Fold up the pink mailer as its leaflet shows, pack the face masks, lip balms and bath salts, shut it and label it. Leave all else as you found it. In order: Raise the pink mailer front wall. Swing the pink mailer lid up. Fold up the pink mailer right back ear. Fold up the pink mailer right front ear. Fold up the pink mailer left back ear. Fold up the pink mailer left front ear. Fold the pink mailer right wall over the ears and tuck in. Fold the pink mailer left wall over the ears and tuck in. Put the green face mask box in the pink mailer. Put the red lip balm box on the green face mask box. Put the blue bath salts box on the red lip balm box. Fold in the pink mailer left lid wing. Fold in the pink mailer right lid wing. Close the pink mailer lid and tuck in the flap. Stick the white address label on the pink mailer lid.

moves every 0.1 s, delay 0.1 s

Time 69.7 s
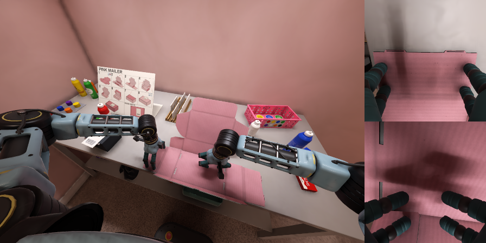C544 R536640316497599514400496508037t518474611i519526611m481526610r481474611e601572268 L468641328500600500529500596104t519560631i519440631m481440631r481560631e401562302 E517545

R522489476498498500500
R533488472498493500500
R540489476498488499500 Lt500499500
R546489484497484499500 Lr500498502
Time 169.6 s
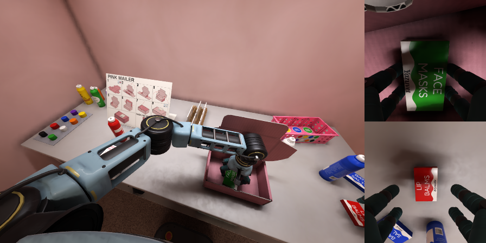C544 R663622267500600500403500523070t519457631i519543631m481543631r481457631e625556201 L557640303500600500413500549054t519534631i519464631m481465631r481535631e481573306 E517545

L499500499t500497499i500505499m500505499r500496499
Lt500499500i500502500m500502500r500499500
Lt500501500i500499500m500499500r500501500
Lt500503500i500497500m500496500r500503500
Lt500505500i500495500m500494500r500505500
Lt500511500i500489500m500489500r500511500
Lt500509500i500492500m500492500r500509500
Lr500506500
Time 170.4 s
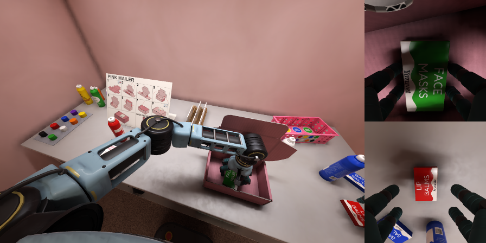C544 R663622267500600500403500523070t519457631i519543631m481543631r481457631e625556201 L557640303500600500413500549065t519541631i519459631m481459631r481540631e482573306 E517545

Lt500501500
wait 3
L499497500
L499482500
L499465500
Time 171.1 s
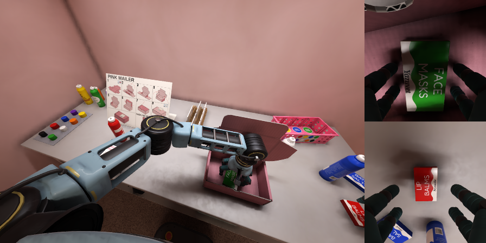C544 R663622267500600500403500523070t519457631i519543631m481543631r481457631e625556201 L557640303500600500413500549075t519546631i519454631m481454631r481546631e482573306 E517545

L499451499
L498444499
L490445501
L478449504500501500500
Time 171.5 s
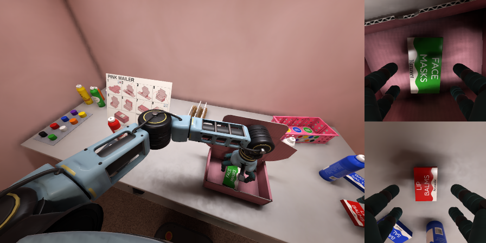C544 R663622267500600500403500523070t519457631i519543631m481543631r481457631e625556201 L558628303500600500413500549075t519546631i519454631m481454631r481546631e481567308 E517545

L459463508500503500500
R499501500 L442476512500505501500
R498515501500499500500 L429488515500506501500
R498530502500498500500 L423493517500507501500
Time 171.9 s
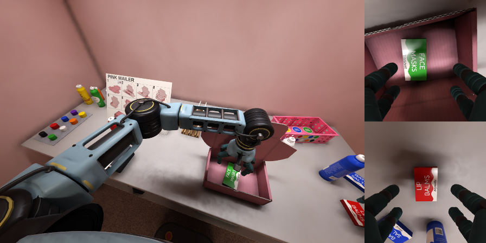C544 R663622267500600500403500523070t519457631i519543631m481543631r481457631e625556201 L548615305501600500414500551075t519546631i519454631m481454631r481546631e471562313 E517545

R498542502 L421496517500507501500
R499545502500498500500 L421497517499507501500
R499539500 L421497516499506501500
R499529500 L421497516499506501500
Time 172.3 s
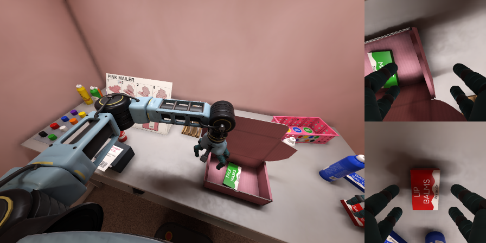C544 R663633268499600500402499521070t519457631i519543631m481543631r481457631e626558204 L526613310501600501418500557075t519546631i519454631m481454631r481546631e449561318 E517545

R499517499 L421496516500507501500
R499508499 L421496516500507501500
L421496516500507501500
L424497515499506501500
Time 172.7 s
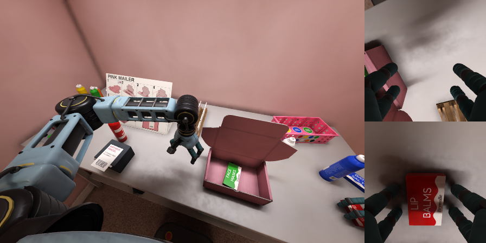C544 R664641268499600500402499520070t519457631i519543631m481543631r481457631e626560206 L502612316501600501422500563075t519546631i519454631m481454631r481546631e425560315 E517545

L443498511
hold
L485500502500501502500
hold
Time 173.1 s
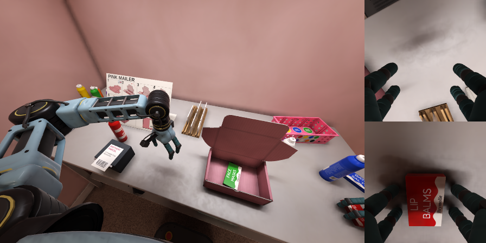C544 R664641268500600500402500520070t519457631i519543631m481543631r481457631e627560206 L484611320501600500425501567075t519546631i519454631m481454631r481546631e408560307 E517545

hold
hold
hold
hold
